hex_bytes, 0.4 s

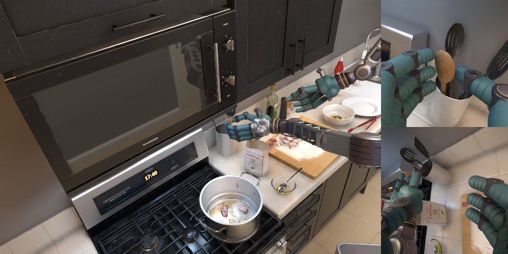R 497 830 1343, -82 52 23, 56 66 51, 91, tips 0 -61 232, 37 58 234, 0 58 234, -37 58 234. L 131 913 1295, -87 18 47, 44 -16 88, 37, tips 0 35 232, 37 -30 235, 0 -30 235, -37 -30 235. Camera 1164, -7 57 82, 99 11 0

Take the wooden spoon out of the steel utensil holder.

8008008008008008008BD800800800800800800800800800800800800800800800800800800E4A8007B57FF80084D80080084E80080084E800
